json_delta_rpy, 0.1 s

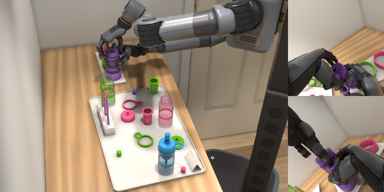R 619 109 89, 24 94 -25, 97 -25 0, 50, tips 17 13 124, 27 80 125, 6 80 125, -14 43 57. L 622 115 148, 0 0 -100, -76 -65 0, 62, tips 16 -8 123, 27 -86 125, 6 -86 124, -13 -40 67. Camera -85 1511 1183, 28 -72 -64, -93 -37 0

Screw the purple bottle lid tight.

{"right": {"grip": 0.37}, "left": {"position": {"x": -0.4, "y": 0.0, "z": 0.3}, "rotation": {"roll": 0.1, "pitch": -0.1, "yaw": 6.8}, "grip": 0.61, "index": {"index_x": -0.5, "index_y": 2.4, "index_z": 0.0}, "middle": {"middle_x": 0.0, "middle_y": 2.5, "middle_z": 0.0}}}
